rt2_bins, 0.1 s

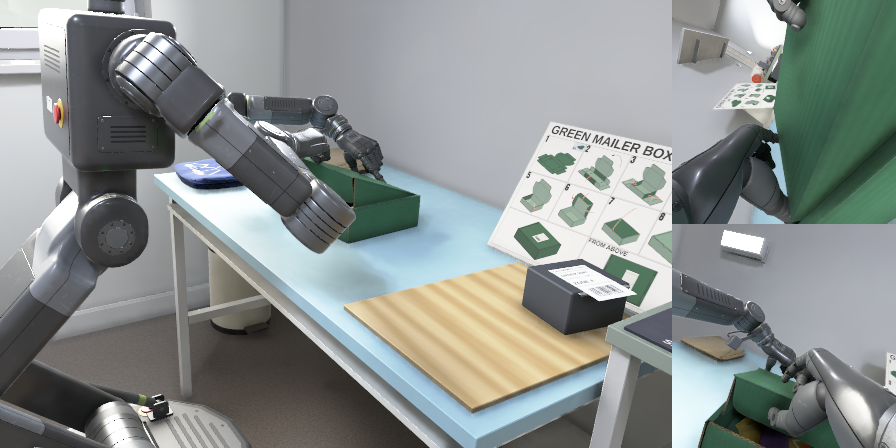R 468 48 895, 49 44 -76, 82 5 56, 25, tips 15 19 124, 15 75 125, 7 44 74, -10 40 66, -22 39 59. L 656 64 821, 36 -23 -90, 3 97 -24, 72, tips 15 12 123, 16 -107 123, 7 -44 75, -10 -40 66, -22 -39 59. Base. Camera -265 -1150 1253, 53 78 -34, 84 -55 4

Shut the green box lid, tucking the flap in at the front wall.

0 125 128 124 127 129 127 230 128 128 128 128 128 128 128 128 128 128 128 128 128 128 128 128 128 128 128 128 128 58 129 128 128 127 128 128 128 128 128 128 128 128 128 128 128 128 128 128
